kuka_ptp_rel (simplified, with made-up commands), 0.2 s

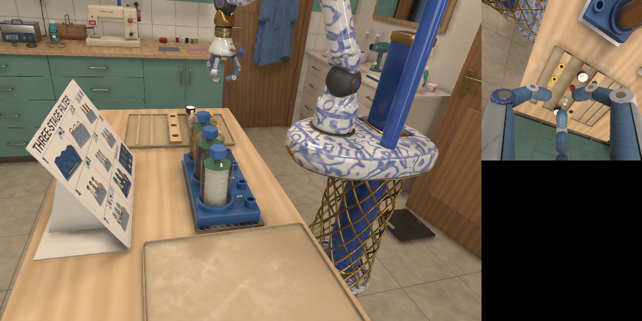R joints -21 21 -58 107 20 63 -42, 428 -185 232, 0 -1 -100, 100 -5 0, 34, tips 0 -25 133, 22 13 132, -21 13 132. Torso joints 592. Base. Camera 694 921 552, -28 -83 -49, -96 27 9

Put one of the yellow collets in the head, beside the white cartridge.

PTP_REL {A1 1.66, A2 1.91, A3 1.87, A4 2.25, A5 2.08, A6 -3.54, A7 -1.63}
GRIP(34.4)
SET_base({forward 0.1, left 0.4, turn_left 0.00})
